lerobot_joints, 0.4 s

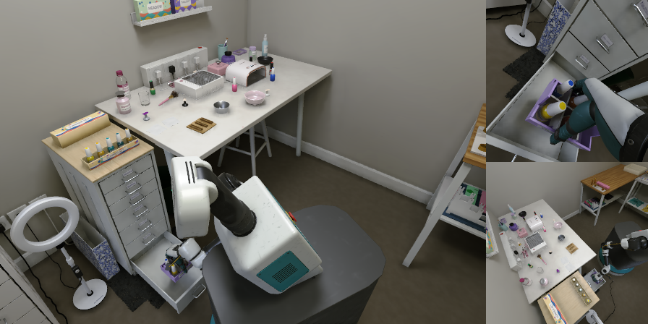R joints -6 21 92 -25 -49 92, 299 -436 227, -3 0 -100, 46 -89 -2, 96, tips 15 -12 123, 21 100 124, 4 100 125, -12 101 122, -28 93 108. Torso joints 13. Base. Camera 349 398 1456, -33 -71 -62, -91 41 1
{"j1.pos": -5.9, "j2.pos": 21.0, "j3.pos": 92.0, "j4.pos": -24.9, "j5.pos": -49.2, "j6.pos": 91.8, "grip.pos": 100, "thumb_x.pos": 15.5, "thumb_y.pos": -11.6, "thumb_z.pos": 123.2, "index_x.pos": 20.8, "index_y.pos": 100.1, "index_z.pos": 124.4, "middle_x.pos": 4.0, "middle_y.pos": 100.4, "middle_z.pos": 125.3, "ring_x.pos": -12.4, "ring_y.pos": 100.8, "ring_z.pos": 122.1, "little_x.pos": -27.6, "little_y.pos": 92.6, "little_z.pos": 107.6, "t1.pos": 12.7, "forward.pos": 0.0, "left.pos": 0.0, "turn_left.pos": 0.0}

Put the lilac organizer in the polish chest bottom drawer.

{"j1.pos": 5.2, "j2.pos": 15.6, "j3.pos": 65.4, "j4.pos": -38.2, "j5.pos": -34.3, "j6.pos": 101.5, "grip.pos": 85, "thumb_x.pos": 14.6, "thumb_y.pos": 27.4, "thumb_z.pos": 127.3, "index_x.pos": 20.3, "index_y.pos": 75.1, "index_z.pos": 126.4, "middle_x.pos": 3.9, "middle_y.pos": 87.5, "middle_z.pos": 125.3, "ring_x.pos": -12.2, "ring_y.pos": 96.8, "ring_z.pos": 122.9, "little_x.pos": -26.9, "little_y.pos": 92.2, "little_z.pos": 107.7, "t1.pos": 12.9, "forward.pos": 0.0, "left.pos": -0.1, "turn_left.pos": 0.0}
